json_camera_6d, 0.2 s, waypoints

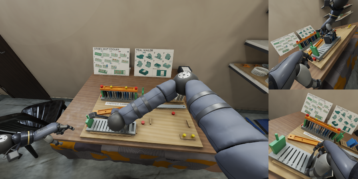R -133 190 593, -29 70 66, 8 -67 74, 46, tips 16 5 124, 15 88 125, 6 44 69, -10 41 60, -22 40 55. L -379 259 546, 42 61 67, -52 77 -38, 47, tips 15 -4 124, 15 -88 126, 6 -43 74, -10 -40 66, -22 -39 59. Base. Head -10 41. Camera 1436, 0 -75 -66
{"right": {"position": [-0.133, 0.190, 0.593], "rotation": [-0.954, -0.266, -0.139, 0.078, -0.667, 0.741], "gripper": 0.046, "thumb": [0.016, 0.005, 0.124], "index": [0.015, 0.088, 0.125], "middle": [0.006, 0.044, 0.069], "ring": [-0.010, 0.041, 0.060], "little": [-0.022, 0.040, 0.055]}, "left": {"position": [-0.379, 0.259, 0.546], "rotation": [0.747, 0.187, -0.638, -0.518, 0.766, -0.381], "gripper": 0.047, "thumb": [0.015, -0.004, 0.124], "index": [0.015, -0.088, 0.126], "middle": [0.006, -0.043, 0.074], "ring": [-0.010, -0.040, 0.066], "little": [-0.022, -0.039, 0.059]}, "base": [0.000, 0.000, 0.000], "head": [-0.178, 0.721]}

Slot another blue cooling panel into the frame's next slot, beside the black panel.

{"right": {"position": [-0.133, 0.188, 0.591], "rotation": [-0.954, -0.266, -0.139, 0.078, -0.666, 0.741], "gripper": 0.046, "thumb": [0.015, 0.005, 0.124], "index": [0.015, 0.089, 0.125], "middle": [0.006, 0.044, 0.073], "ring": [-0.010, 0.042, 0.064], "little": [-0.022, 0.041, 0.056]}, "left": {"position": [-0.378, 0.259, 0.546], "rotation": [0.747, 0.188, -0.638, -0.518, 0.766, -0.381], "gripper": 0.047, "thumb": [0.015, -0.004, 0.124], "index": [0.015, -0.089, 0.125], "middle": [0.006, -0.044, 0.073], "ring": [-0.010, -0.040, 0.066], "little": [-0.021, -0.039, 0.059]}, "base": [0.000, 0.000, 0.000], "head": [-0.178, 0.721]}
